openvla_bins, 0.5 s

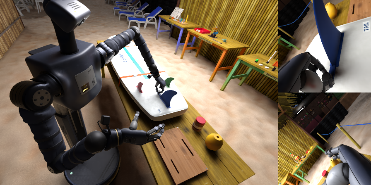R 43 115 560, 52 -43 74, 84 40 -35, 96, tips 15 -12 123, 21 106 124, 4 106 125, -13 107 122, -28 104 102. L 181 -12 1219, -9 76 64, -88 -37 32, 9, tips 24 -31 123, 15 -65 125, 7 -45 63, -10 -43 56, -22 -42 51. Base. Camera 895, 9 -76 -64

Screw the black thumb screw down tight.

128 128 128 128 128 128 255 128 128 128 128 128 128 128 128 128 128 128 128 128 128 128 127 129 127 126 135 134 0 127 127 128 128 128 128 128 128 128 128 128 128 128 128 128 128 128 128
